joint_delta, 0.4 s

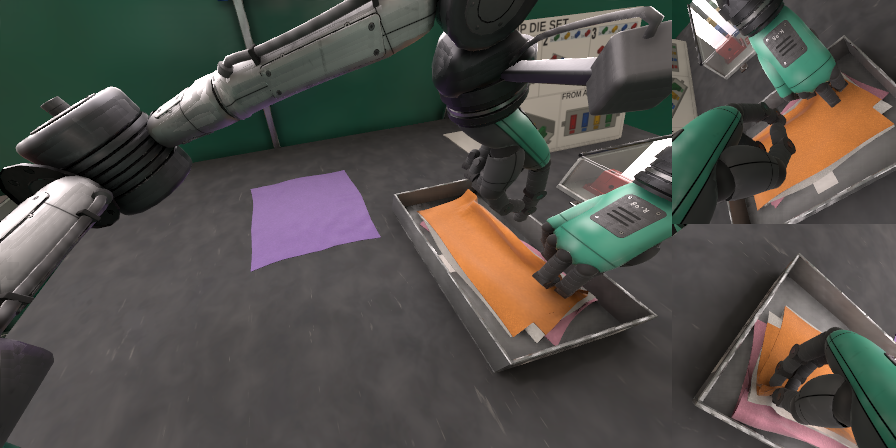R joints 98 71 -71 114 112 -93 -71, 445 -253 36, 11 -23 -97, -41 88 -25, 0, tips 15 50 123, 24 62 125, 6 62 123, -10 43 56, -22 42 51. L joints 113 17 -74 100 88 -79 18, 467 -102 126, -6 13 -99, -42 90 14, 0, tips 33 -78 94, 28 -110 121, 6 -40 64, -10 -38 59, -22 -38 55. Torso joints 110. Base. Head 12 28. Camera 226 19 337, 67 18 -72, 20 -98 -7

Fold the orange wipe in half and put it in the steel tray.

Rt502516493i499491497m499495498r500499500l501499500 L493498493594473501596500t500500500i500499500m500501500r500500500l499501501
